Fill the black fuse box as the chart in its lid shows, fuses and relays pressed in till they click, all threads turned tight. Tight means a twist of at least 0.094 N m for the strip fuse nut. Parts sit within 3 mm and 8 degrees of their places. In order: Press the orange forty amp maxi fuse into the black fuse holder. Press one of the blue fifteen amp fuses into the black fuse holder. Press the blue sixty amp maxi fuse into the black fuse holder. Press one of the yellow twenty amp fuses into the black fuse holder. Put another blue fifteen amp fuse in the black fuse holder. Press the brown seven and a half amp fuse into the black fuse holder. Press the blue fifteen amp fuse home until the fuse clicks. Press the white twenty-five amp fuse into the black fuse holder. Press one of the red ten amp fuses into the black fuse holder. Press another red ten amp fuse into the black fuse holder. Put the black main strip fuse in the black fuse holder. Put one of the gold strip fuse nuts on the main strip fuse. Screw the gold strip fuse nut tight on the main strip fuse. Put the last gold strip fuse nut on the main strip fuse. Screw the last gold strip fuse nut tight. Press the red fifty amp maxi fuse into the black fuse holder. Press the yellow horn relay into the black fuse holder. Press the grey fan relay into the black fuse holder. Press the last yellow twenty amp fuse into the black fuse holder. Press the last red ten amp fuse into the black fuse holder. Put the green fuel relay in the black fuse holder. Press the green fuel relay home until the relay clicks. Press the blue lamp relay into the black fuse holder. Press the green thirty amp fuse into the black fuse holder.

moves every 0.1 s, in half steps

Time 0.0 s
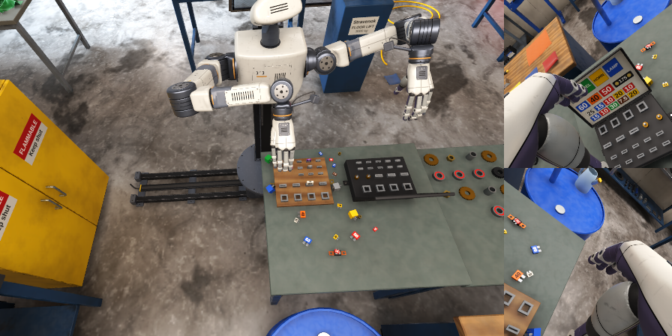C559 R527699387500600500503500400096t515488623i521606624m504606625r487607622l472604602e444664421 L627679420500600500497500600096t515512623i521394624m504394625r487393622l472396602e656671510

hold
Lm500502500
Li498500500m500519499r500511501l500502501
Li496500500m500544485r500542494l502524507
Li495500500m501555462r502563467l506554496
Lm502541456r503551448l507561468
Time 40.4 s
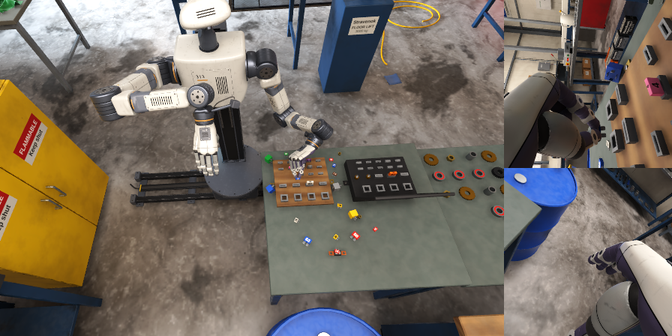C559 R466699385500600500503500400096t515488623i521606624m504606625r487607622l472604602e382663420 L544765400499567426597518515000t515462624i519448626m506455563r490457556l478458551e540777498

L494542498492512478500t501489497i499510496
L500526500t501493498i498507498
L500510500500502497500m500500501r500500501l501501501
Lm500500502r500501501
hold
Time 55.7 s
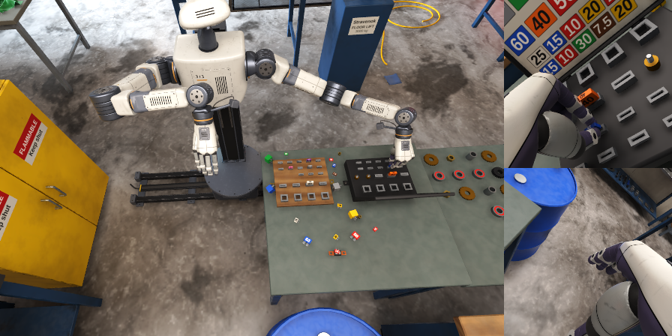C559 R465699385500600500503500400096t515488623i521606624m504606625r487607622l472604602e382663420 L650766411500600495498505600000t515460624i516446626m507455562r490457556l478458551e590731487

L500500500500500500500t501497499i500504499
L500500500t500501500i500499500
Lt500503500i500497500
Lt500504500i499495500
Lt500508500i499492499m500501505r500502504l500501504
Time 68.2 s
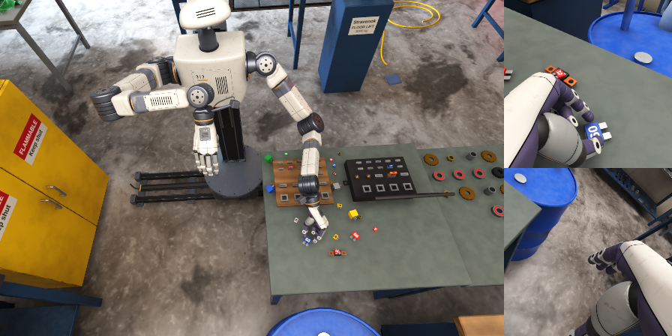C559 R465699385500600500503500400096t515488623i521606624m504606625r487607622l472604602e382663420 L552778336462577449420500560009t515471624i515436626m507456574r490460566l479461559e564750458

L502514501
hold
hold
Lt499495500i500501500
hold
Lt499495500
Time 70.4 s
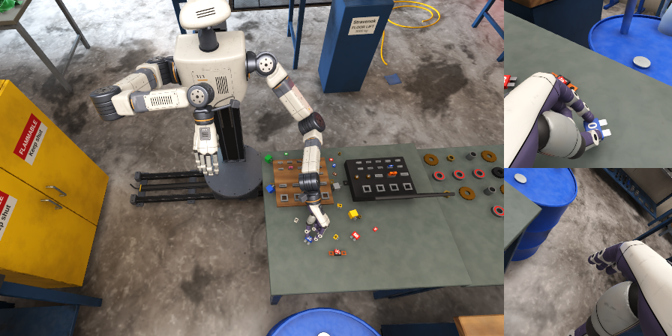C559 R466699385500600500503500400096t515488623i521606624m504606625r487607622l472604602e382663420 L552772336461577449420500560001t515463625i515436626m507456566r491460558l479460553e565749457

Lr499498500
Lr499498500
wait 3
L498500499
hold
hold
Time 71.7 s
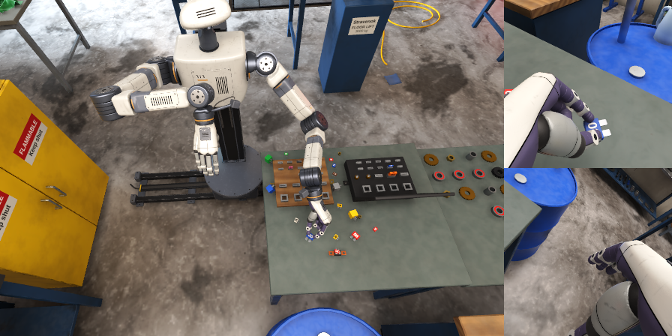C559 R466699385500600500503500400096t515488623i521606624m504606625r487607622l472604602e382663420 L551759336461576448420500560001t515462625i515436626m507456565r490458558l479459552e567745455

L502376501
L500374500e511450468
L500372500e509446464
L500374500e504444461
L500374500
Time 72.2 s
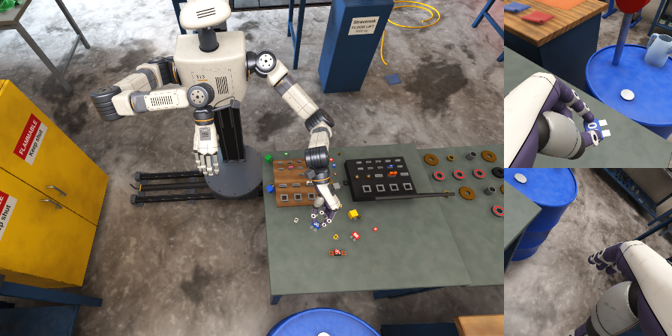C559 R466699385500600500503500400096t515488623i521606624m504606625r487607622l472604602e382663420 L552725336461577449420500560001t514463625i515436626m507456565r490458558l479459552e569732446

L500374500
L501376506497504495500
L504388514492510488500
L512428533482524477500
L519470549476536467500
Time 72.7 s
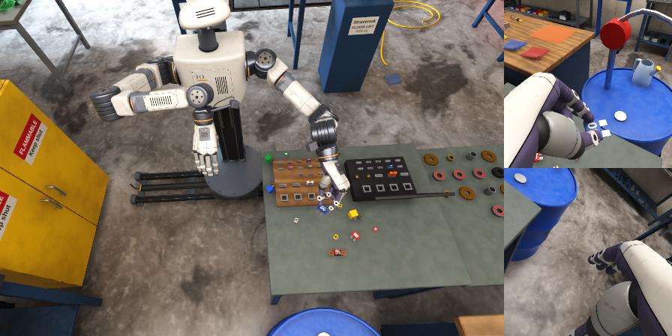C559 R465699385500600500503500400096t515488623i521606624m504606625r487607622l472604602e382663420 L553699341465577447429515569001t514463625i515436626m507456565r490458558l479459552e571720441

L522494558471542460500e571518590
L524500559471542457500t501492498
L521502559472544456500t501491497i501509497r500500499
L517502558473544457500
L518502554478540461500t502490497i502510497m500499499
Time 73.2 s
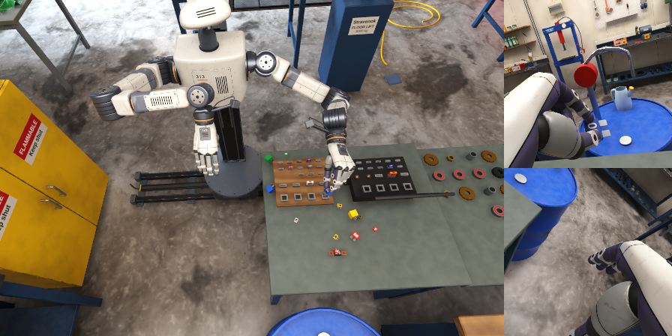C559 R466699385500600500503500400096t515488623i521606624m504606625r487607622l472604602e382663420 L558698356473575440474554580001t514463625i515436626m507456565r490458558l479459552e588722467

L517500548481534463500t502488496i502511497r500499499l500499499
L515500541483530467500t502487495i502513496m500499498
L513502537486528470500t501488496i501511497r500499498
L512502533489524473500t501490497i501510497l500500499
L513500531488522474500t501492498i501508498r500500499
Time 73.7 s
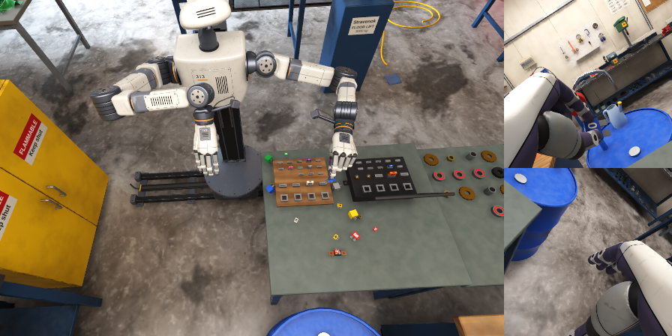C559 R466699385500600500503500400096t515488623i521606624m504606625r487607622l472604602e382663420 L562698366479574436512567574002t515463625i515436626m507455563r490457556l478458551e596711487

L511500527489520475500m500500501r500501501l500501501
L509500523491518480500e509462536
L504500514495512488500m500501502e503486515
L502502504e501500506
Le500502500
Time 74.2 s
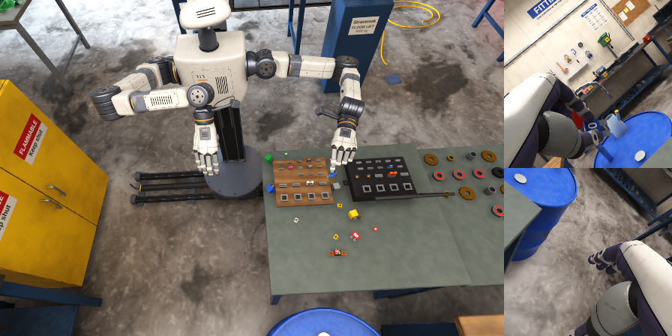C559 R466699385500600500503500400096t515488623i521606624m504606625r487607622l472604602e382663420 L564698370482573434528568568001t515463625i515436626m507456565r490458557l478459552e598704494

hold
hold
L504498511496506492500e497522500
L508500522494514482500e493554499
L511504530492520475500
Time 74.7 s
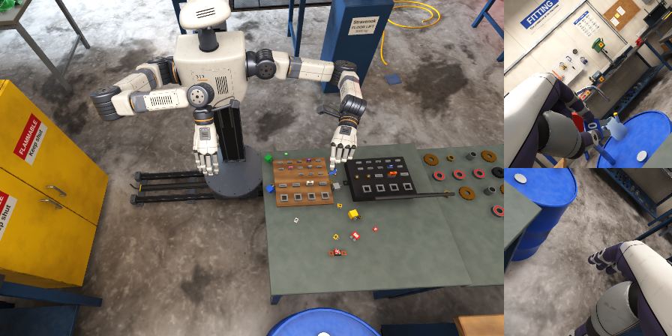C559 R465699385500600500503500400096t515488623i521606624m504606625r487607622l472604602e382663420 L565698373483572433538567563001t515463625i515436626m507456565r490458557l478459552e598709494

L512502533491522474500
L512500536489524470500t501491497r500500501
L512500539490526465500t501492497
L514500543488530461500t501491497i501509498
L516500547488532459500t501489497i502511497m499499499r500499499
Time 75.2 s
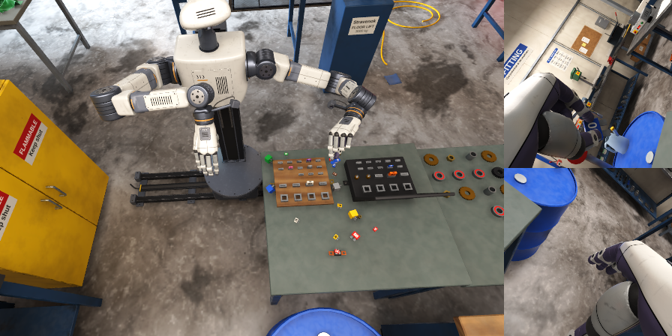C559 R465699385500600500503500400096t515488623i521606624m504606625r487607622l472604602e382663420 L568698384489570429571556544001t515462625i515436626m507456565r490458558l478459552e595722494

L519500552488534451500t501488496i502512496l501499499
L519502555488536449500t501486496i502514496m500499498r500499498
L521502556488538446500t502485494i502515495
L519508555489536447500t502484494i502516495
L517538545493530455500e495512512
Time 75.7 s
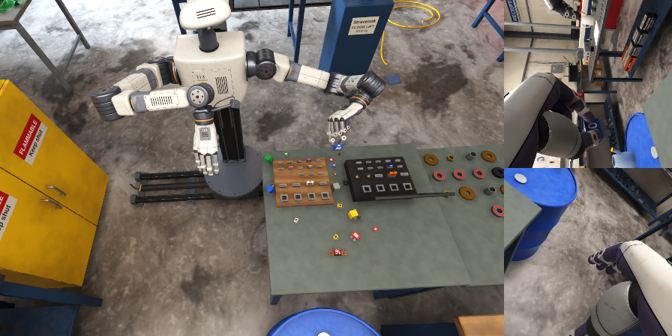C559 R466699385500600500503500400096t515488623i521606624m504606625r487607622l472604602e382663420 L574700398497565424598518511002t515463625i515436626m507455563r490457556l479458551e594724494

L513576531496520468500e485542518
L507606516500510482500
L503622505501504493500t502486495i502514496
L500626500t502488496i502512496
L498628499t501492498i501508498e458566532
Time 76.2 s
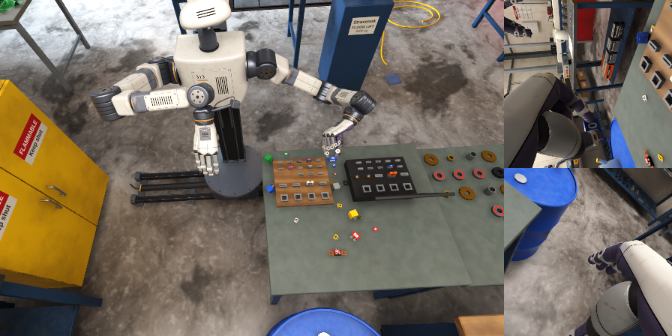C559 R466699385500600500503500400096t515488623i521606624m504606625r487607622l472604602e382663420 L575730401499564423600506504002t515463625i515436626m507455563r490457556l479458551e586741500

L500626500m500500501
L500626500r500501501l500501501
L500624500m500501502
L500620500
L499596502
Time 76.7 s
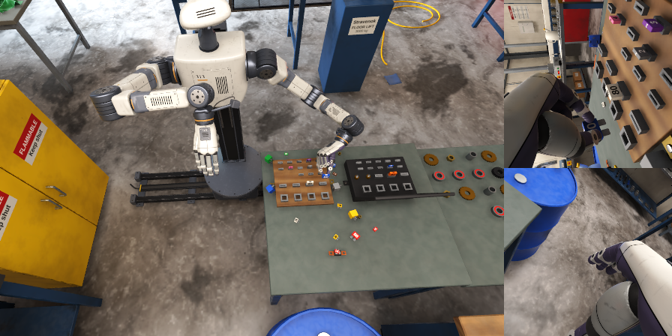C559 R466699385500600500503500400096t515488623i521606624m504606625r487607622l472604602e382663420 L575762402499564423600507504001t515463625i515436626m507456565r490458557l478459552e574755507

L499564502
L500534500
L500512500
hold
hold
L498502499501500490500
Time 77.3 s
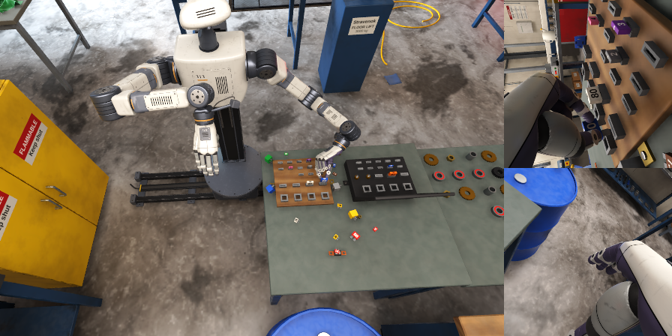C559 R466699385500600500503500400096t515488623i521606624m504606625r487607622l472604602e382663420 L575769402499564423600506504001t515463625i515436626m507456565r490458557l478459552e571758508

L498508499500498482500
L498512499
L500514500
L500510500
hold
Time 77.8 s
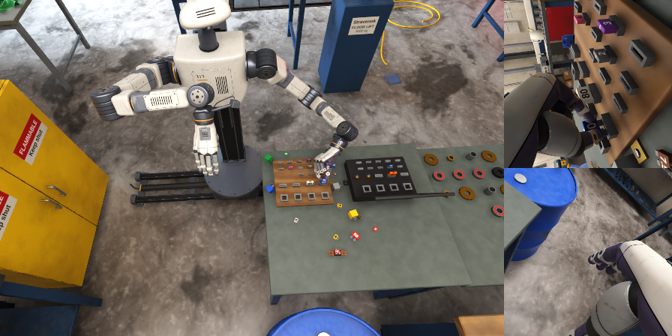C559 R466699385500600500503500400096t515488623i521606624m504606625r487607622l472604602e382663420 L575772401505564423600498505001t515462625i515436626m507456565r490458557l478459552e571758510

hold
hold
L500506500
L500512500r500500501l500500501
L500510500501500498500t501497498i501505498m500500502r500501502
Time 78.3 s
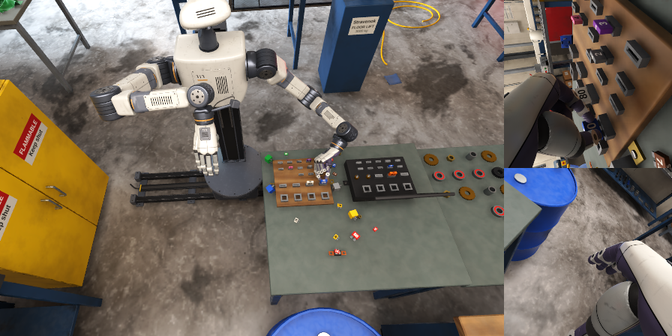C559 R466699385500600500503500400096t515488623i521606624m504606625r487607622l472604602e382663420 L575773401505564423600498505001t515462625i515436626m507456565r490458558l478459552e570759510

Lt500504499i500501499m499500504r500500504l500501503
Lt500509500i500498500m500500504r500501503l501502506
Lt500510500m500502505r500503504
Lt500507500m500502504r500502504
Lm500501504l500500502
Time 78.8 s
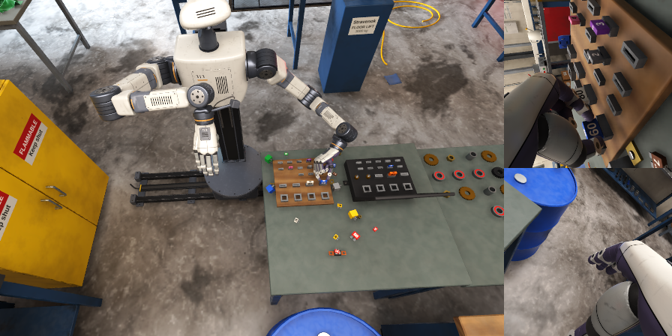C559 R466699385500600500503500400096t515488623i521606624m504606625r487607622l472604602e382663420 L575773401505564424600498505011t515472624i515434626m507458571r490461563l479461558e570758510

hold
L500496500r500499501
L500482500m500499501r500499501
L498466499502496504500
L498468496510482516500
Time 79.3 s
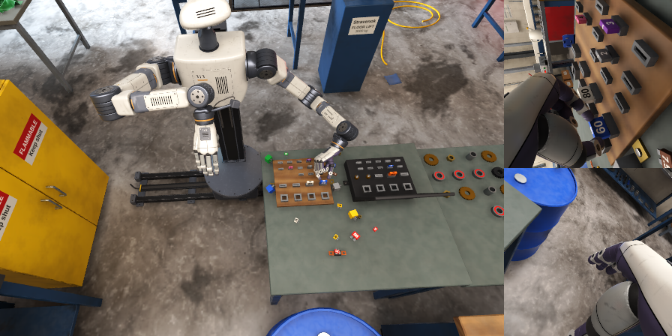C559 R466699385500600500503500400096t515488623i521606624m504606625r487607622l472604602e382663420 L575770401506565424600499506012t515473624i515434626m507457573r490460566l479461560e571758509

L498480493521466528500i500502499m499499501
L499488492524456533500t500495499i500506498m499499500l500500499
L498488490524452530500t500500501i500501500m500499501l501500500
L496490492524450528500t500495499i500504499m500500499
L496490492522448526500t501491498i501508498m500500497r500500497l500499498
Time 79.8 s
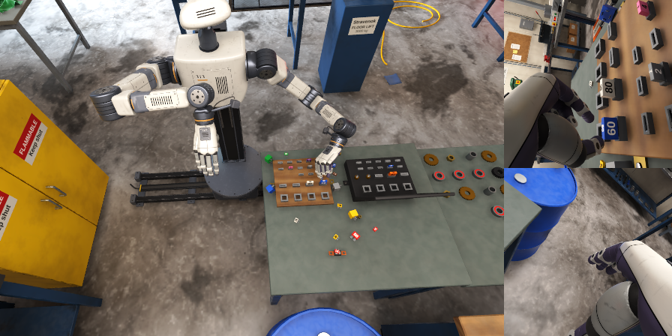C559 R466699385500600500503500400096t515488623i521606624m504606625r487607622l472604602e382663420 L575766400512581443587519545009t515471624i516437625m506456574r490460566l479461559e571758509

L496490492521446525500t500499500i500499500m500500501r500500501l500500501
L496490492520444522500t500503501m500500502r500500501l500500501
L496490492522442518500i499494502m500500502
L498490490520442514500
L498492490518442513500
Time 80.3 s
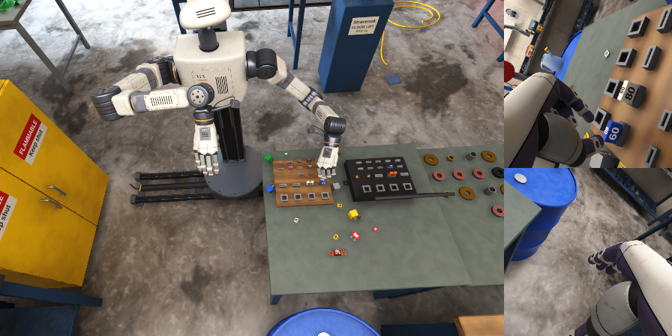C559 R466699385500600500503500400096t515488623i521606624m504606625r487607622l472604602e382663420 L574764399519593468548520585009t515470624i515436625m506456574r490460566l479461560e571758506

L498492490518440510500
L498492490517440504500e488512449
L498492490514442502500
L496502492510456501500
L498510496507472498500
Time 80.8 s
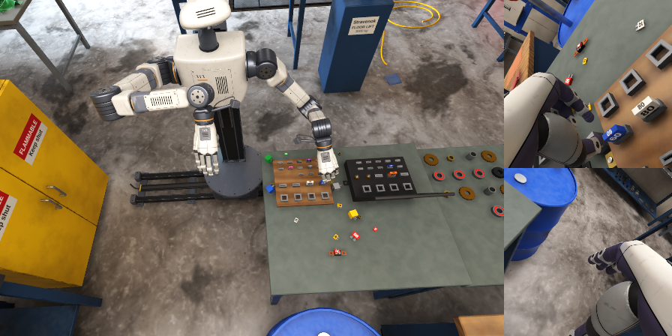C559 R465699385500600500503500400096t515488623i521606624m504606625r487607622l472604602e382663420 L574763397525597492500509600009t515470624i515436626m506456574r490460566l479461560e568761494

L500510500504486498500
hold
hold
hold
L501518498501504498500
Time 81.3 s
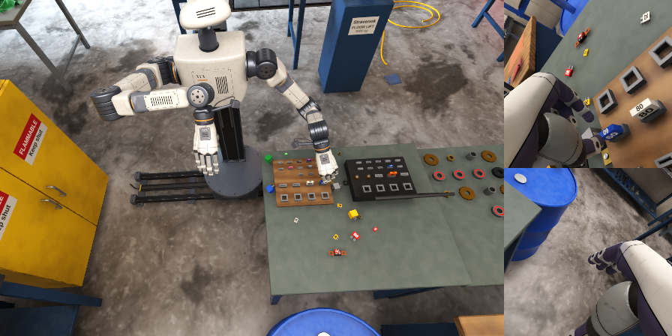C559 R466699385500600500503500400096t515488623i521606624m504606625r487607622l472604602e382663420 L574764397526596495494507600009t515470624i515436626m506456574r490460566l479461560e568761493

L503536500501506498500
L503540500
L500532500500502500500
L500518500
L500506500
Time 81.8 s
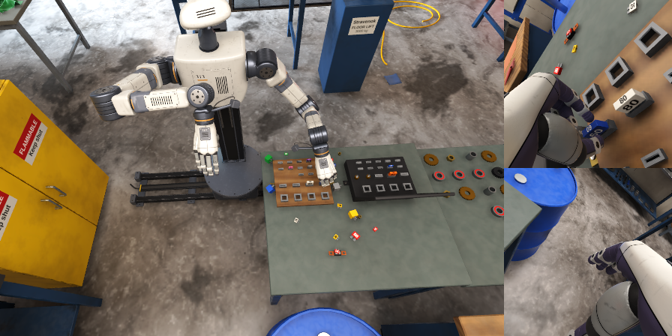C559 R466699385500600500503500400096t515488623i521606624m504606625r487607622l472604602e382663420 L574772397526596495497506600009t515470624i515436626m506456574r490460566l479461560e566763497

hold
Lt500494500i501506500
hold
Li501506500
Lt500495500i500506500
Lt500496500i500506500
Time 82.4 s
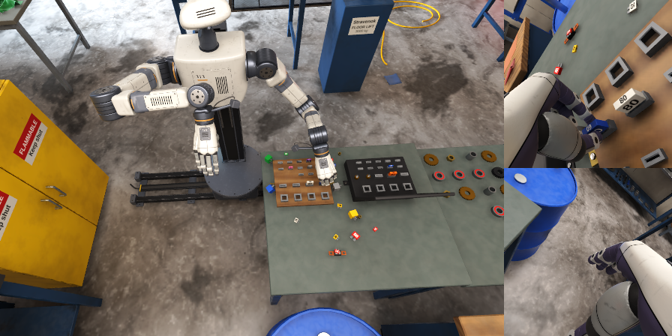C559 R466699385500600500503500400096t515488623i521606624m504606625r487607622l472604602e382663420 L574772397526596495497506600000t515465625i516442626m506456574r490460566l479461560e566763497

Lt500499499i500503499
Lt500494498i501507497m500500499r500500499l500500499
Lt501488496i502512495m500500497r500500497l500500497
L500498500t501485495i502514495l501500497
L500490500m500500497r500500497
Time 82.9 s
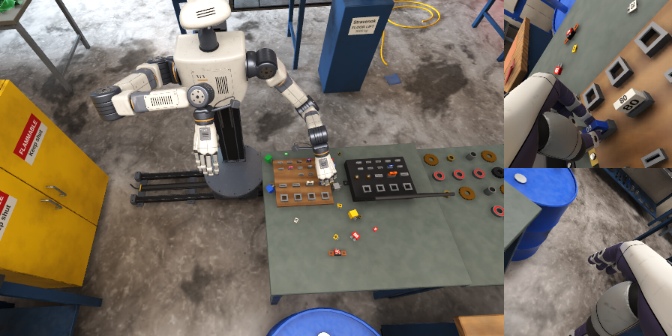C559 R466699385500600500503500400096t515488623i521606624m504606625r487607622l472604602e382663420 L574772397526596495497506600000t515464624i516445626m506456572r491460564l479461557e566763497

L500480500t502485495m500500497r500500497l501499497
L500470500i503514494m500500497
L500464500m500500497r499500497l500500498
L500476500m500500497r499500497l500500498
hold
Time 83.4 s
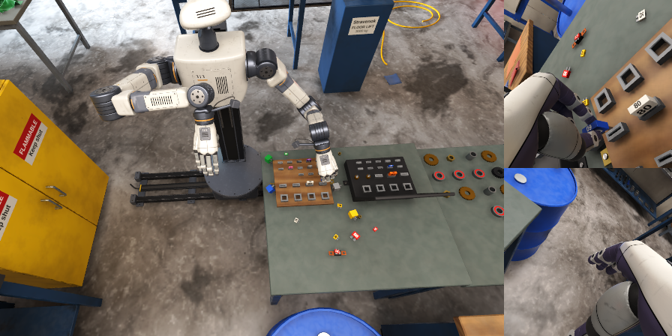C559 R466699385500600500503500400096t515488623i521606624m504606625r487607622l472604602e382663420 L574765397526596495497506600000t515463624i517445625m506456567r490460560l479460554e568761494

Li501514495m500500497r500499497l500499498
hold
L500496500
L500476500m500499498r500499499l500499499
L507454501
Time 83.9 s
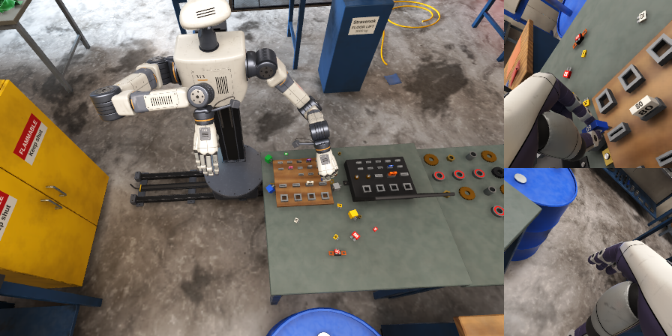C559 R466699385500600500503500400096t515488623i521606624m504606625r487607622l472604602e382663420 L574763397526596495497506600000t515463624i516445626m506456564r490459557l478459552e569760493

L534434500500498500500
L567430501500496500500r500498499
L597452502500496500500
L617482504
L625496503500498500500
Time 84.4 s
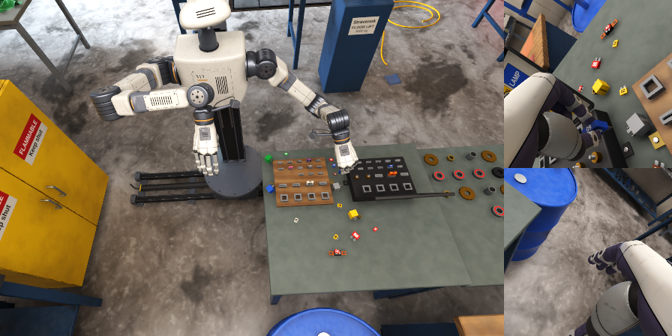C559 R466699385500600500503500400096t515488623i521606624m504606625r487607622l472604602e382663420 L593750398526596496494506600000t515463624i516445626m506455563r490457556l478458551e577752490

L628498502500496500500
L625500503e521474494
L628500502500496500500
L628500502
L625500503
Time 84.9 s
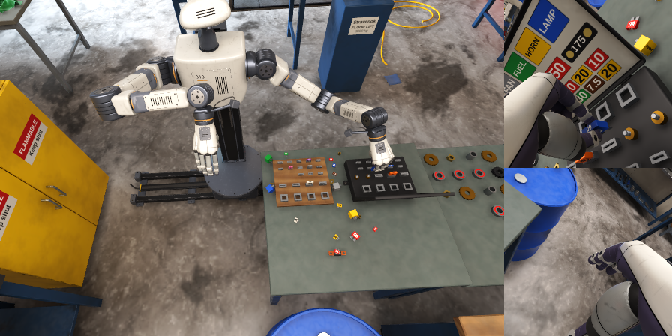C559 R465699385500600500503500400096t515488623i521606624m504606625r487607622l472604602e382663420 L624750399525597497492505599000t515463624i516445626m506455563r490457556l478458551e584743489

L625500503500496497500
L625502503
L618512502
L601524501498498499500
L562540500498496499500
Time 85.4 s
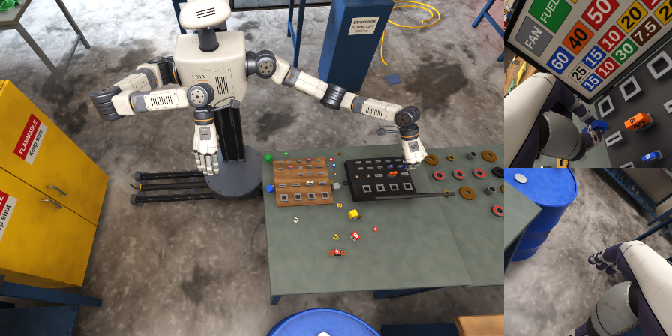C559 R466699385500600500503500400096t515488623i521606624m504606625r487607622l472604602e382663420 L659753401525597497489506599000t515463624i516445626m506455563r490457556l478458551e590728479

L521548499
L500534500
hold
L498500499501500498500
hold
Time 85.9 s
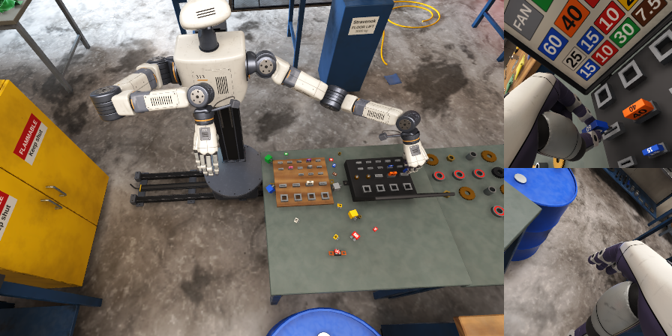C559 R466699385500600500503500400096t515488623i521606624m504606625r487607622l472604602e382663420 L662759401526596497488506599000t515463624i516445626m506455563r490457556l478458551e589729478

hold
L500504497500508500500
L500506497500514500500
L500510500500512500500
L500512500500508500500
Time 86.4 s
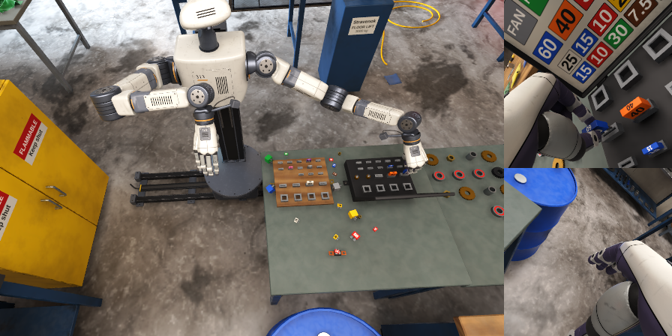C559 R466699385500600500503500400096t515488623i521606624m504606625r487607622l472604602e382663420 L662760400526596496495506600000t515463624i516445626m506455563r490457556l478458551e589728477

L500516500
L500514500
L500512500502500501500
hold
hold
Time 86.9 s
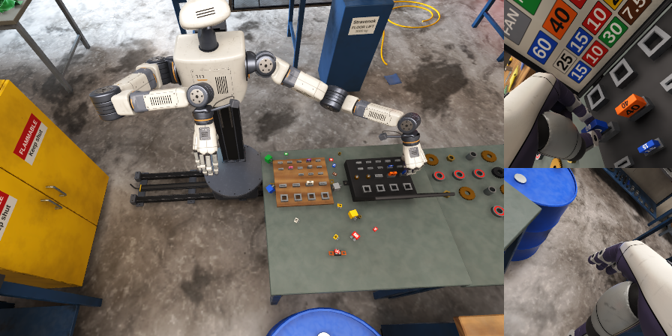C559 R465699385500600500503500400096t515488623i521606624m504606625r487607622l472604602e382663420 L662762400526596495497506600000t515463624i516444626m506455563r490457556l478458551e589728476

hold
Lt504479491i504521490r499500500
Lt504473488i505527487
L502508501502500501500i505527486
L500510500
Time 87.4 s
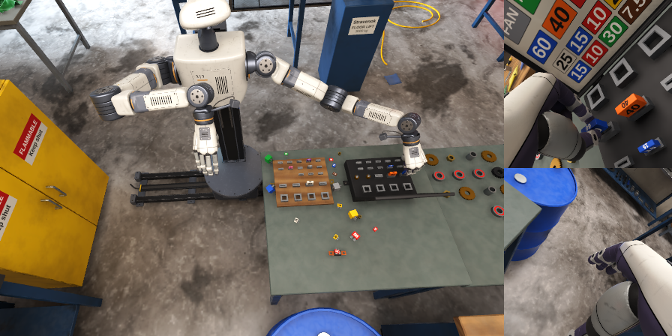C559 R465699385500600500503500400096t515488623i521606624m504606625r487607622l472604602e382663420 L662762400526597495497506600000t515462624i517444626m506455563r490457556l478458551e589728476

L500514500t504474488
L500520500503500503500
L502524501
L500526500
L500526500
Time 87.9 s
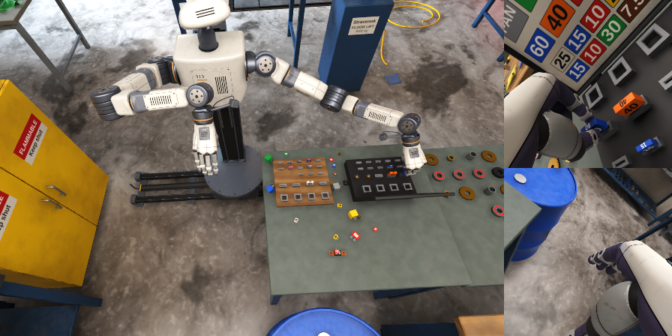C559 R465698386500600500503500400096t515488623i521606624m504606625r487607622l472604602e382663420 L662763400525597496497505600000t515461623i517444626m506455563r489457556l478458551e589728476

hold
hold
L501512498502500501500t504477490i504526487
L501502498500500500500t503484494i503519492
L501502498t501494498i501507498
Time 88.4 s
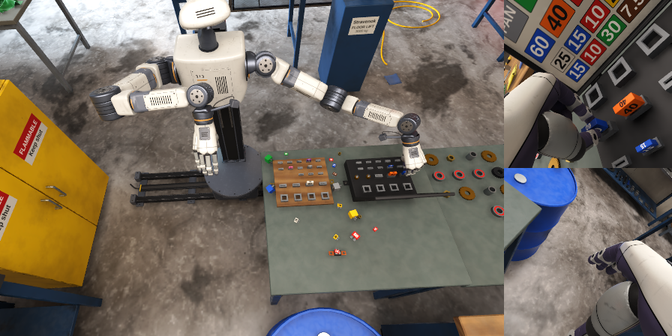C559 R465699385500600500503500400096t515488623i521606624m504606625r487607622l472604602e382663420 L662763400526597496496506600000t516462624i518444626m506455563r489457556l478458551e589728476

Lt499501500i499499500
Lt498502500i497497500
Lt499504500i499495500
Lt499507500i498492499m500502503r500502504l500501501
Lt500508500m500503505r500501503l501502505
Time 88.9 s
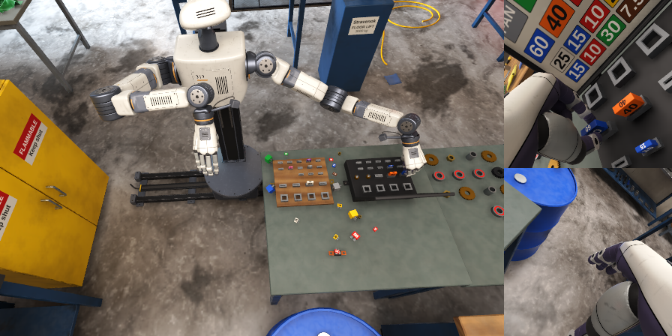C559 R466699385500600500503500400096t515488623i521606624m504606625r487607622l472604602e382663420 L662763400525597496497505600005t515467624i516439626m506456564r490457557l478459551e589729476

Lt500504500i499497500m500501507r500502507l500501504
L499496502r500500504l500501503
L500482500m500500504r500500504l500500502
L500468500498498499500m500500502r500500502
L500468500496484502500m500500502r500500502l501500502
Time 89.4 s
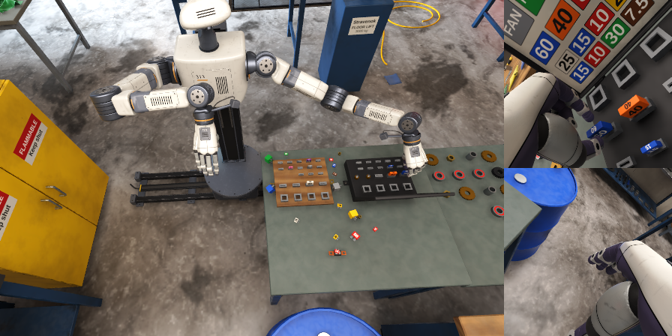C559 R466699385500600500503500400096t515488623i521606624m504606625r487607622l472604602e382663420 L662760400526597495496506600010t515471624i515435626m507458571r490459564l478460557e589728477

L502480501494468508500t500496501i500506500m500499503r500501503l501501503
L500488500491454511500
L500492500490446512500t500495500i500507500
L503494500490442512500t500498499i500503499
L503496500490440512500t501493498i501507498m500500499r500500499l500500499
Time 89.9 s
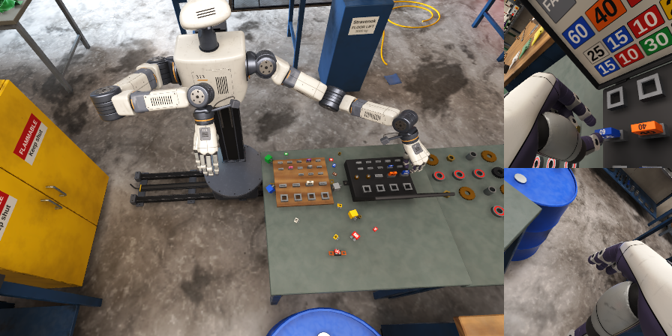C559 R466699385500600500503500400096t515488623i521606624m504606625r487607622l472604602e382663420 L662756400519598497455511589002t515467624i516443626m507457574r490460566l479461559e588732480

L501496498491440511500t500497500i500501500m499500500l501500500
L500494500494440511500t501496499i501504499
L502494501494440511500t500493498i501508497m500500497r500500497l501499498
L503494500495440512500t500500501i500498500m500500501r500500501l500500501
L503494500495440512500t499502501m500500501r500500501l500500501
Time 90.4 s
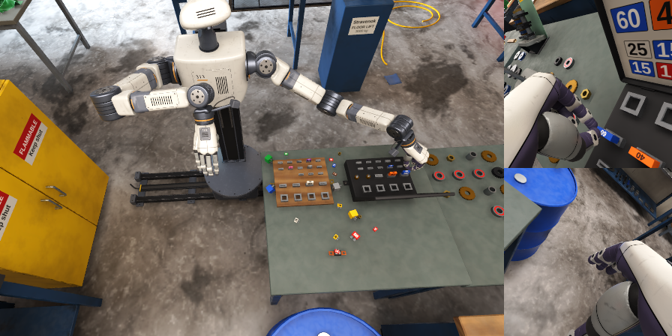C559 R466699385500600500503500400096t515488623i521606624m504606625r487607622l472604602e382663420 L662755401510600498414509551000t515461623i517448624m506457572r490460564l479461558e586734475

L501494498498440512500m500500502
L500496500499440510500t500501500
L500494500501444508500
L500502500502458507500
L501508498501472506500
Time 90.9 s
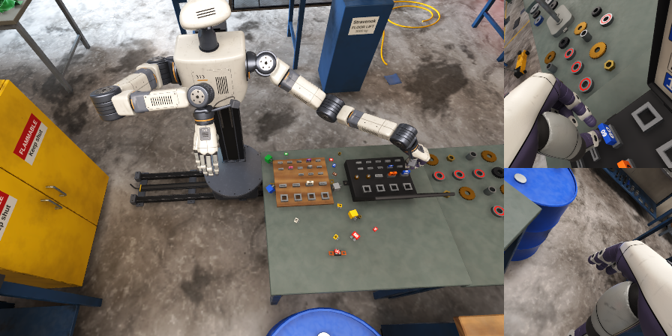C559 R466699385500600500503500400096t515488623i521606624m504606625r487607622l472604602e382663420 L662754401501600500400501503000t515463624i516444625m506457574r490460566l479461560e583728462

L502508501
L500504500500496500500
L500500500
hold
L500502500
